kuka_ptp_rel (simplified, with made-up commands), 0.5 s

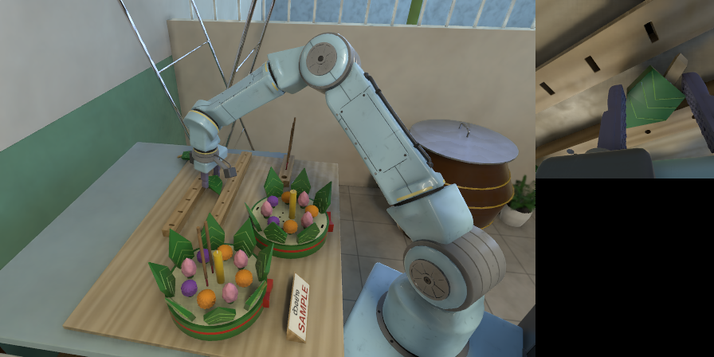R joints 25 48 35 86 -49 58 -3, 661 -35 52, 11 1 -99, 15 -99 1, 46. Torso joints 440. Base. Camera 121 448 547, 47 -68 -56, -82 -57 1

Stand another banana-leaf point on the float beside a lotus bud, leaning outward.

PTP_REL {A1 0.01, A2 -0.67, A3 0.17, A4 -0.34, A5 0.52, A6 1.11, A7 -0.32}
GRIP(42.3)
